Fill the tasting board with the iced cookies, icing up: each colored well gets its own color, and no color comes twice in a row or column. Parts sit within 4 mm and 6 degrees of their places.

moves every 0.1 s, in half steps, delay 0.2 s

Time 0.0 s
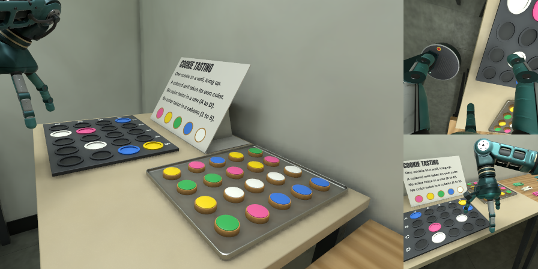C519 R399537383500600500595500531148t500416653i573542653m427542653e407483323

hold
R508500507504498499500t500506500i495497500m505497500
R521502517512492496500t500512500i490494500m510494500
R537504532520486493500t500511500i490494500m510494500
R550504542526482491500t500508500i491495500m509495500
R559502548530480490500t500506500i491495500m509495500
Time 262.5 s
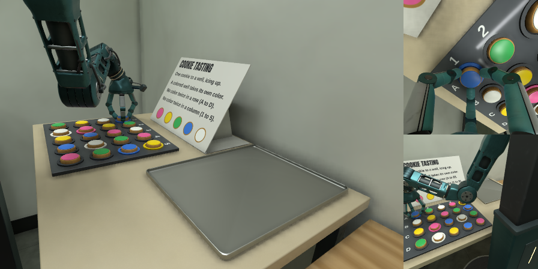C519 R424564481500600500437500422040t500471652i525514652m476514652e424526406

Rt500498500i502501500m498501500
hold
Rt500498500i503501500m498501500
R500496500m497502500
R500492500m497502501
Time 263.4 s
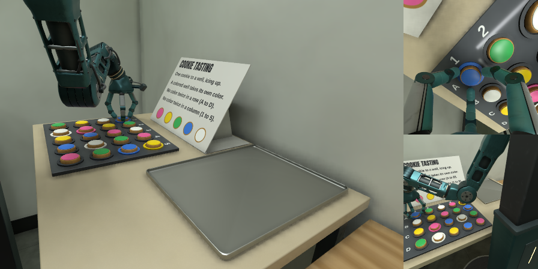C519 R424562481500600500437500422050t500467652i529517652m471517652e424525406

R511434479500486500500t500487500i511507500m489506500
R516424468500482500500t500492500
R516424465500480500500
R515432466499480498500
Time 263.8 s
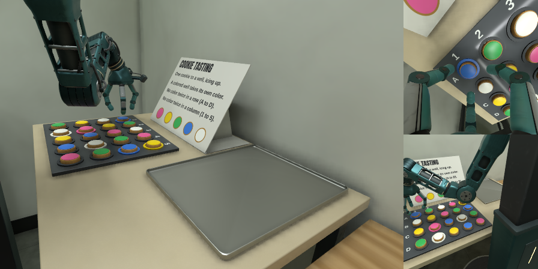C519 R426551478500600500443500418078t500452652i541524653m459524653e425525407

R512444473497484500500
R511458479497488500500
R507472487500492500500
R503482490500494500500
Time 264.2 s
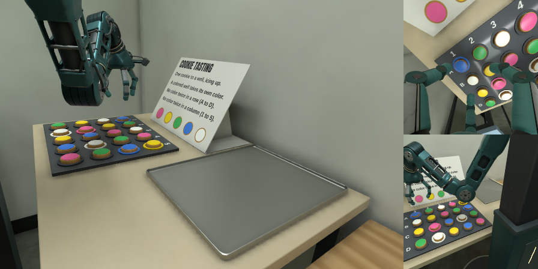C519 R429537472500600500454500411083t500450653i543525652m457525652e426525408

R501490494
R502496499
hold
hold
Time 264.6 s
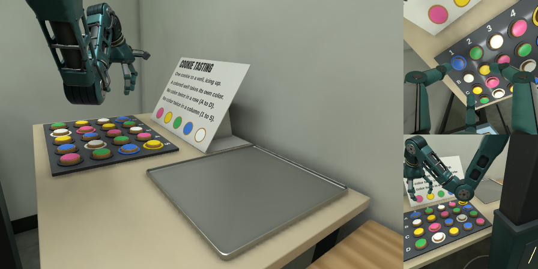C519 R429534470500600500457500410083t500450653i543525652m457525652e427524409

hold
hold
hold
hold
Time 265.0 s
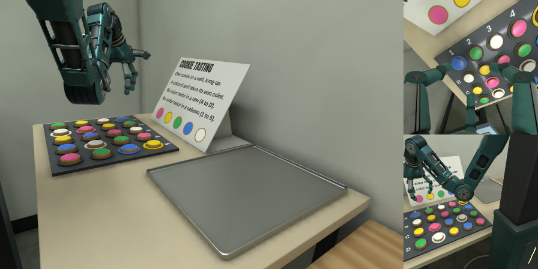C519 R429534470500600500457500410083t500450653i543525652m457525652e427524409

hold
hold
hold
hold
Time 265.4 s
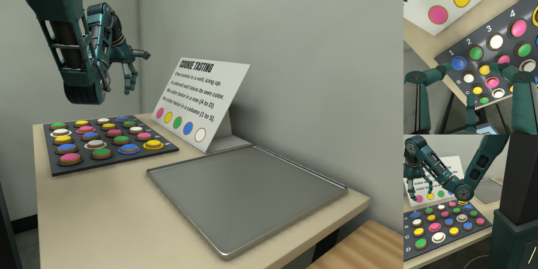C519 R429534470500600500457500410083t500450653i543525652m457525652e427524409

hold
hold
hold
hold
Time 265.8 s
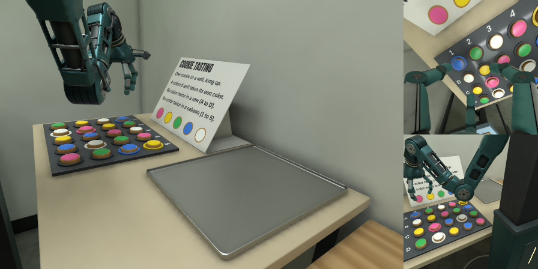C519 R429534470500600500457500410083t500450653i543525652m457525652e427524409

done
